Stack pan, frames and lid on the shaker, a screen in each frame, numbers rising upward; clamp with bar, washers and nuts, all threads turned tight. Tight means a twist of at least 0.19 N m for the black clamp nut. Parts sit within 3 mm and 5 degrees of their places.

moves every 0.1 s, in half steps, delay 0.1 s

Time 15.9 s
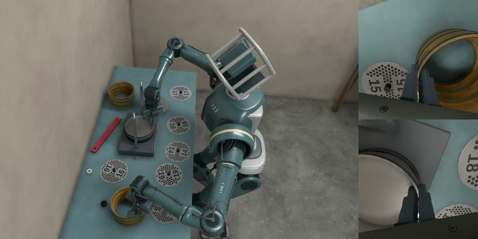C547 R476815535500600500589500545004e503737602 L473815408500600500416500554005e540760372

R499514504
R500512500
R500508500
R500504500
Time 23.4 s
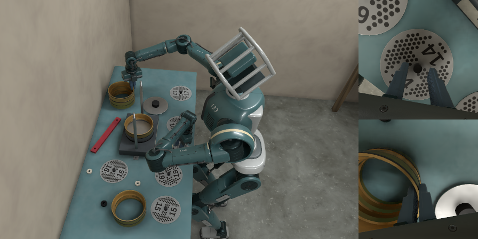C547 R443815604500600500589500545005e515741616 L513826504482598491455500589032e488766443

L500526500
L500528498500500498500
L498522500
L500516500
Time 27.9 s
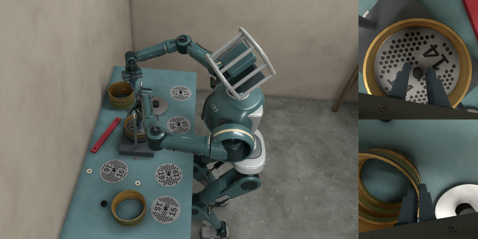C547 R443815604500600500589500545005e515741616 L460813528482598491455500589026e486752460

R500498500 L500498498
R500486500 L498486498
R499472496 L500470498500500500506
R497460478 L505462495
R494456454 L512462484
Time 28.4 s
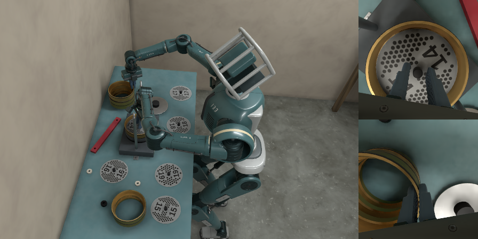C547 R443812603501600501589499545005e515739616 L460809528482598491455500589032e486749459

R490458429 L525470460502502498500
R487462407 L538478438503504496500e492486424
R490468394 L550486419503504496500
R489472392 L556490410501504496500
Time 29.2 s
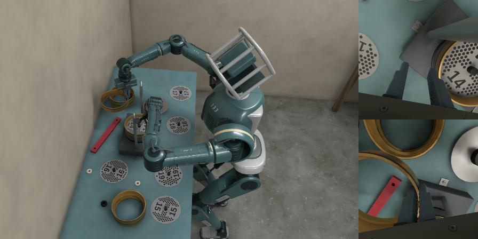C547 R439800564501600501589499545005e502733599 L477802498486599495460499591032e488748422

R508482396 L537524398501506494500
R527482401 L531530399501504494500e551508400
R554484418 L527534400501504494500e561504399
R577490439 L527532398501504494500
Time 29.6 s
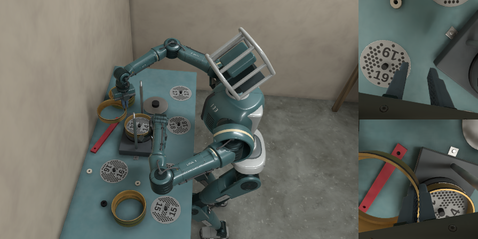C547 R442797542501600501589499545005e498730591 L485808476490599497463500593032e499750400

R594496465e520478532 L528530397501504494500
R603500482e526480541 L531526399501504494500
R604504494e528486545 L530526397501504494500
R597510501498500500500e528492543 L530526397501504494500
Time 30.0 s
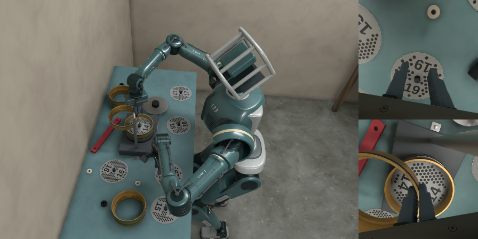C547 R460797535500600500589500545005e501727596 L490813457494600498466499594032e513751386

R571516504 L528530397501504494500
R543518504 L527530400501504496500
R519512504 L523534404499504496500
R506504501 L523536414499504496500
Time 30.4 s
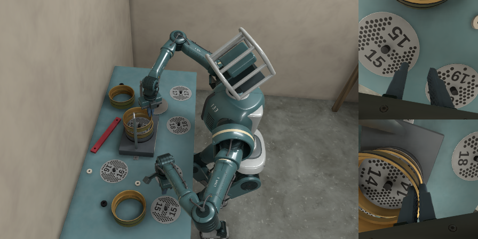C547 R476800535501600500589499545005e505727602 L497820433498600500469499595032e541749371

L516534439499504496500
L509528462
L504516483500502498500
hold
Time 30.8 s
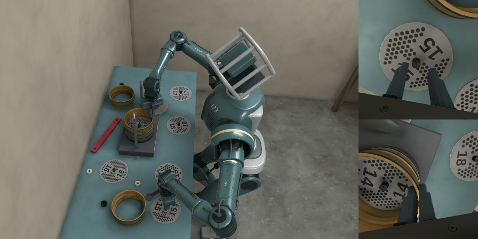C547 R476801535501600500589499545005e505727602 L499826422500600500471500596032e548748369

L500500500
hold
R500498500 L500502500500500500494
R500506500499500504500 L500512502
R500512500499500506500 L500524502
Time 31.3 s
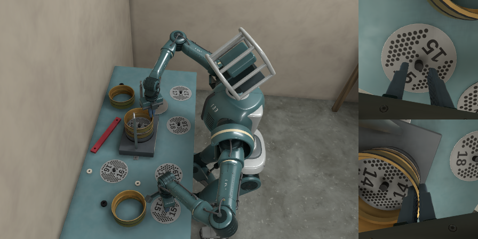C547 R476801535501600500589499545005e505727602 L500827422501600500471500596027e548748369

R500514500 L498526502
R498512498 L500524500
R498508498 L500516500
L500510500
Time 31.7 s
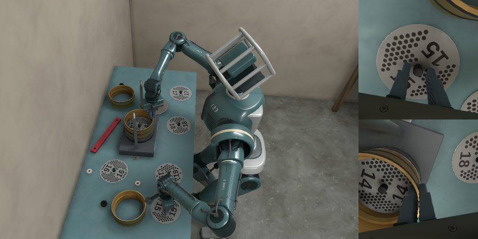C547 R476804535499600500589501545005e505729602 L499832422501600500471500596026e546749370

R500500500
L500502500
hold
hold
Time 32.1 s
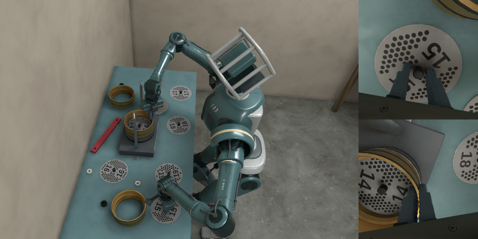C547 R476805535499600500589501545005e505729602 L499833422501600500471500596026e546749370

R500500500500500502512 L500500500500500502474
hold
hold
R500500500500500500500
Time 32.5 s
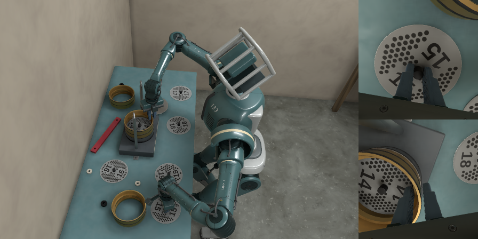C547 R476805535499600500589501545017e505729602 L499834422500600500471499596015e546749370

R500498500 L500498502
R500486500 L501488504
R500474502500500500506 L499474510
R503466510 L496462531
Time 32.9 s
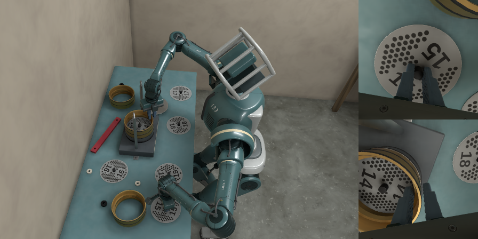C547 R476803535499600500589501545017e505729602 L499832423500600501471499596015e546749370

R509466521 L491454556
R518472544 L486450579
R529480567e552492558 L484450591e415504530
R534490586e568500570 L481450595e405500543
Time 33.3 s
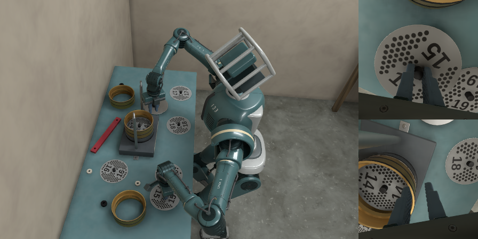C547 R479796542498600500589502545023e510726607 L497822435500600500471500596015e539750372

R529500595500500498500e574510571 L477450596e402498550
R515514597 L475452596e403500560
R494522592 L472454595e406494569
R469524587 L472454595e413490574
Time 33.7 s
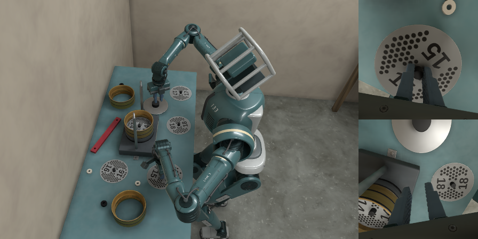C547 R483797562499600499589501545023e524728622 L493812456500600500471500596015e518750382

R449522584 L475454596e420488579
R436522579 L479458598e427482585
R429522574502500500500 L485460599
R425522569 L489462600
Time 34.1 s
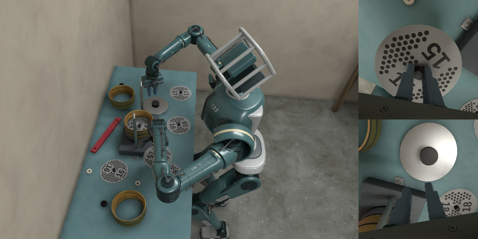C547 R470803581500600499589500545023e529733626 L487801479500600500471500596015e497746404

R424522567 L492464602502500500500
R424526565500500500500 L490468604
R424528563 L486472605
R427530558 L473478602
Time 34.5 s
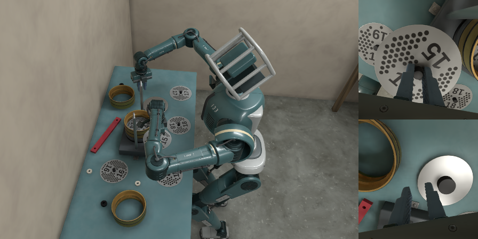C547 R454808595500600500589500545023e522736622 L485794501500600500471500596015e487743425

R434532549 L461486596
R452532535 L443494588e490490590
R472528518500500500500 L428502578e495494585
R489516508 L420510563e500502575
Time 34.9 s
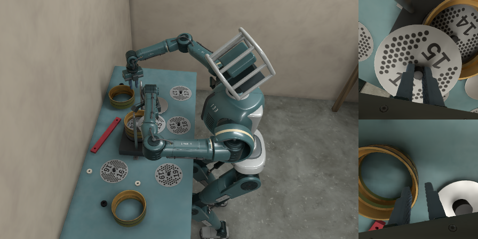C547 R444814603500600500589500545023e516740617 L476793518501600500471501596015e485742441

L422518549e503508566
L440524532e504512546
R498498498 L462526517e503510526
L480518505
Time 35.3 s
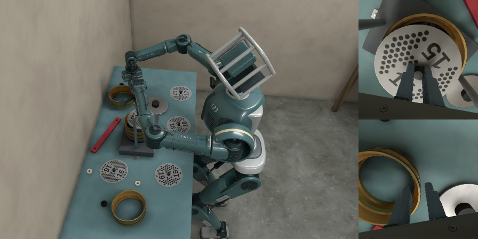C547 R443815604500600500589500545023e515741616 L462797528500600500471500596015e485744456

hold
hold
hold
R502514500502500500493 L498516500
R502528500 L498532500
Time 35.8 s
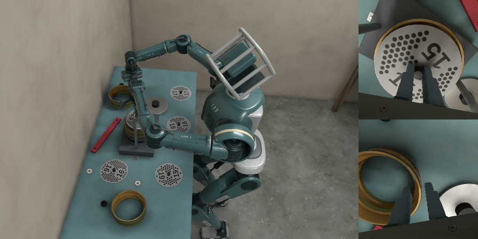C547 R443815603500600500589500545023e514741616 L461798528500600500471500596015e485744456

R500532500 L498536500
R500526500 L498528500
R500518500 L500518500
R500510500 L500512500
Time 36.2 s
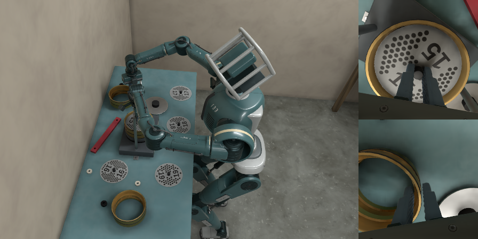C547 R443822603501600501589499546016e514744615 L460805528500600500471500596015e486748457

R500504500
R500502500 L500502500
hold
R500502500500500500484 L500502500500500500512
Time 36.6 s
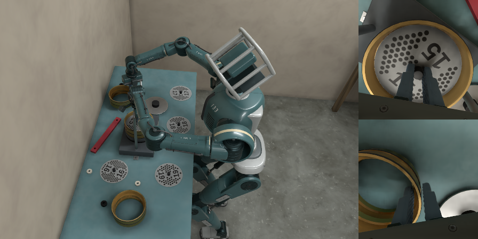C547 R443822603500600501589499545016e513744615 L460806528500600500471500596015e486748457

hold
R500500500
hold
hold
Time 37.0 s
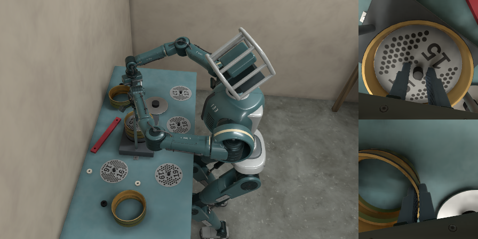C547 R443823603500600501589500546005e514744615 L460806528500600500471500596027e486748457

hold
R500492500 L500492500
R500480500 L500476500
R497466490 L498464498500500500506
R493458475e499474496 L491460493
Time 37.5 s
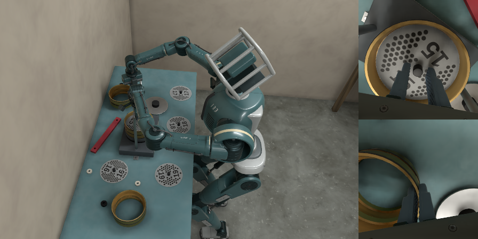C547 R443819603501600501589499545005e514743615 L460802528500600500471500596027e485746456

R488454453e490472487 L474464483
R480450430e481474476 L450472470
R479448416498500502500e472476470 L430482457
R480448410e473472465 L416490447
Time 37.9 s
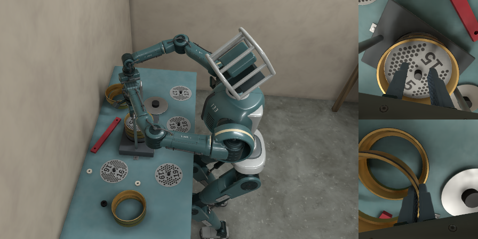C547 R440809590500600501589499545005e510737610 L450796522500600500471500596033e485743455

R486448409e475474465 L415500435
R492448408 L422512428
R495450406 L435530420
R497458404 L450544416
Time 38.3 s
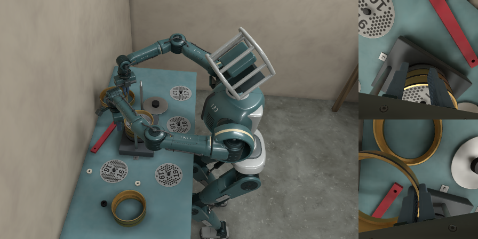C547 R438799570500600500589500545005e504732602 L434799508500600500471500596033e485745452

R499462401 L464552412
R503464401 L472556411e500524443
R513466403 L486558411e503518433
R530470409e489476467 L504560413e508524422
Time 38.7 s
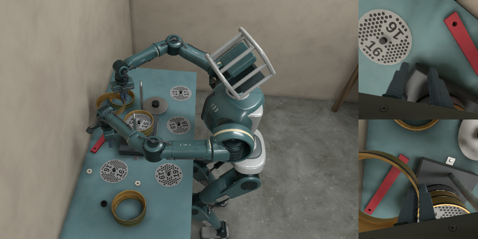C547 R438791549500600500589500545005e500728592 L428810489500600500471500596033e485750439

R552480422e500474486 L519562417
R573486440 L526560426
R590496462 L525556444
R598500481 L516546466
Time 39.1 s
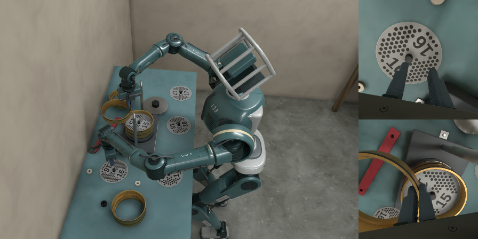C547 R453788536500600501589500545005e501723593 L432823473500600500471500596033e489756424

R600508493 L508530485
R593514500 L503514496
R575520502e520496530
R551522505e513498518
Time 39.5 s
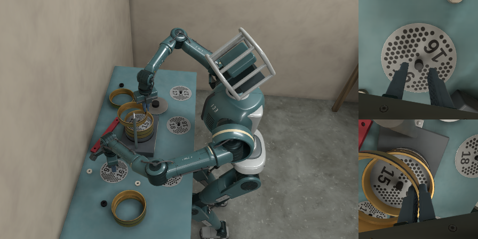C547 R472791535500600500589500545005e506721601 L434827471500600500471500596033e489758422

R527516502
R510508503
hold
hold
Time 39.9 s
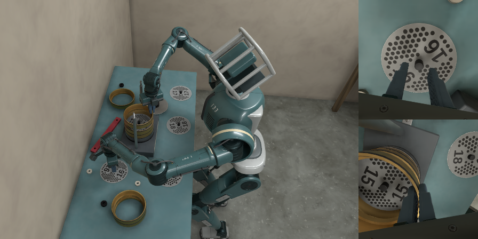C547 R476794536501600500589499545005e507722602 L433827471500600500471500596033e489758422

hold
R500506498 L498512500500500500494
R499514496 L496524501
R500516498 L498528500
R500512500 L500522502
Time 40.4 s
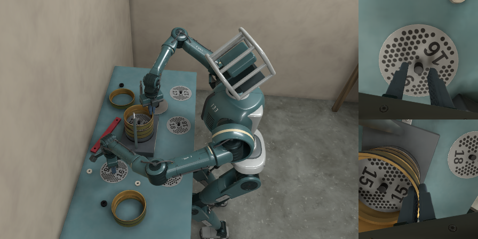C547 R476796535501600500589499545005e507722602 L433830471500600500471500596033e489759423

R502508500 L502516500
R500504500 L500510500
R500502500
hold
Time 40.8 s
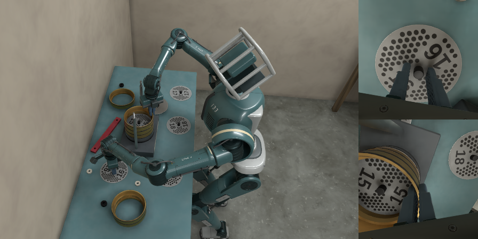C547 R476797535501600500589499545005e506723602 L433834471500600500471500596027e490761424

L500500500
hold
R498500500500500500512 L500500500500500498474
hold
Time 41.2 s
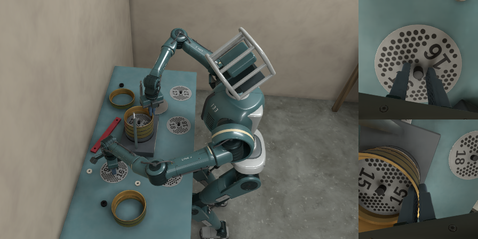C547 R476797535500600500589500545010e506723602 L433834471500600500471500596026e490761424

R500500500
hold
hold
hold
R500492500 L500492502
